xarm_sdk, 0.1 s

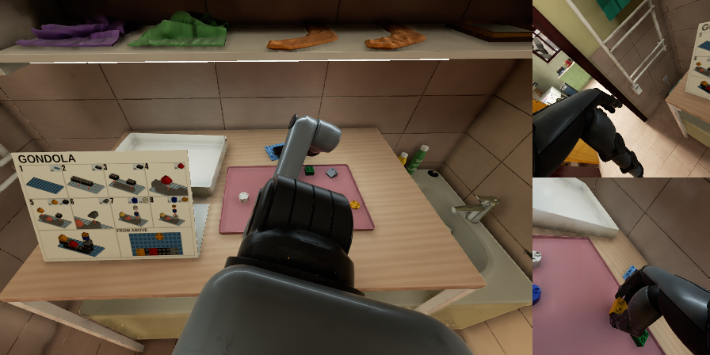R 140 -661 65, 0 0 -100, 70 -72 0, 26, tips 17 25 123, 25 67 124, 6 67 124, -13 41 58. L 552 87 349, 0 0 -100, -100 0 0, 96, tips 17 13 122, 29 -106 123, 6 -107 125, -18 -107 121. Base. Head -75 45. Camera 72 -78 595, 19 -69 -70, -96 -27 0
right.set_servo_cartesian([139.9, -661.0, 64.5, 180.0, -0.4, 44.2])
right.set_gripper_position(228)
right.move_thumb(16.7, 24.7, 123.0)
right.move_index(25.3, 67.1, 124.3)
right.move_middle(5.6, 66.8, 124.0)
right.move_ring(-13.4, 41.2, 57.8)
left.set_servo_cartesian([551.5, 86.9, 348.5, 180.0, -0.1, -90.0])
left.set_gripper_position(850)
left.move_thumb(16.9, 12.7, 122.0)
left.move_index(29.1, -106.0, 123.5)
left.move_middle(5.6, -106.9, 124.6)
left.move_ring(-18.0, -107.0, 121.0)
base.move(0.0, 0.0, 0.0)
head.move(-74.6, 44.6)

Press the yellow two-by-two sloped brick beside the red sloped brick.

right.set_servo_cartesian([173.8, -712.1, 79.3, 180.0, -0.4, 40.4])
right.set_gripper_position(95)
right.move_thumb(19.8, 51.8, 113.9)
right.move_index(24.4, 53.1, 120.3)
right.move_middle(5.6, 53.9, 119.0)
right.move_ring(-13.2, 41.3, 57.5)
left.set_servo_cartesian([551.6, 86.6, 348.5, 180.0, 0.0, -90.0])
